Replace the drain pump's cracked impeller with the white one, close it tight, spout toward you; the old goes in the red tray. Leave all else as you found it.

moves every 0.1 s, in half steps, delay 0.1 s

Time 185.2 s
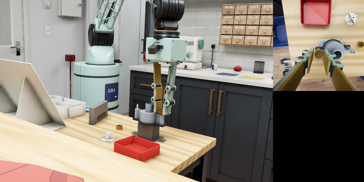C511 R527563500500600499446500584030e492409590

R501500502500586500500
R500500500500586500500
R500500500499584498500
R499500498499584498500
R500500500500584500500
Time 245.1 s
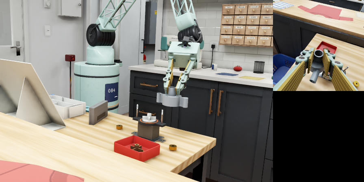C511 R531543510471553420406500534028e518393620

R421512497
R451538497
R480534498
R496516500
hold
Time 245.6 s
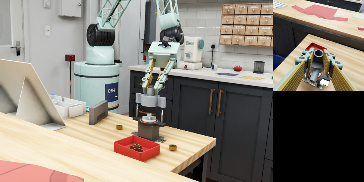C511 R516547510471552420406500534028e514395615

R500500500
hold
hold
R500504500
R497506499
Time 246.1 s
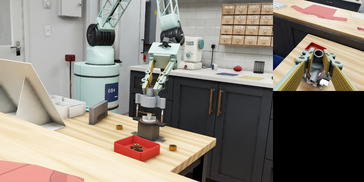C511 R516547510471553420406500534028e514395615

R499506498
R500506500
R500506500
R500506500
R500506500
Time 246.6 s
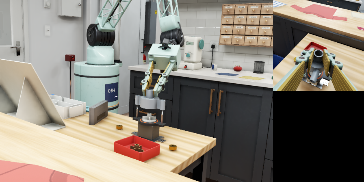C511 R516549510471552420406500534028e514396614

R500506500
R500504500
hold
hold
hold
R500520500
